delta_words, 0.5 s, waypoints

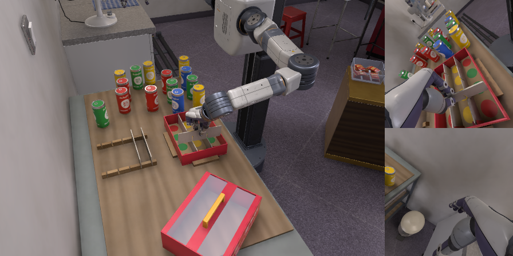R -286 515 1537, 0 100 0, -94 0 -34, 96, tips 15 -12 123, 21 106 124, 4 106 125, -13 107 122, -28 104 102. L 27 728 815, -7 100 0, 48 4 -88, 0, tips 14 -38 125, 24 -48 125, 6 -51 125, -10 -43 55, -22 -42 51. Camera 1649, 0 66 75, 100 0 0

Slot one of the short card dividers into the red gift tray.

R left 1 L left 3 down 25 near 1 tipaway 1 tipright 2t505476490i498506497m499509496r500500500l501501501
